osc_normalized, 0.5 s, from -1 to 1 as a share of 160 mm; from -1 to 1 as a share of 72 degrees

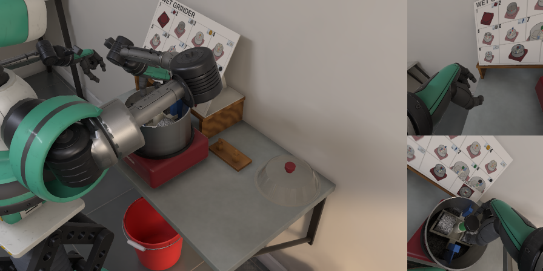R 482 7 268, -1 -1 -100, 96 -27 -1, 34, tips 15 13 124, 15 80 125, 6 44 72, -10 40 62, -21 39 57. L 527 320 196, 31 -29 -91, -92 -33 -21, 24, tips 15 -20 124, 15 -74 125, 6 -43 74, -10 -41 66, -21 -39 60. Base. Camera -284 -747 1050, 60 45 -67, 60 -80 0

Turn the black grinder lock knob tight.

[-0.006, -0.003, -0.002, 0.006, 0.001, 0.748, 0.30, 0.000, 0.000, 0.000, 0.000, 0.000, 0.000, 0.000, 0.000, 0.000, 0.001, -0.002, 0.018, 0.006, 0.004, 0.005, 0.000, 0.000, 0.000, 0.000, 0.000, 0.000, 0.50, 0.000, 0.000, 0.000, 0.000, 0.000, 0.000, 0.000, 0.000, 0.000, 0.000, 0.000, 0.000, 0.000, 0.000, 0.000, 0.000, 0.000, 0.000]
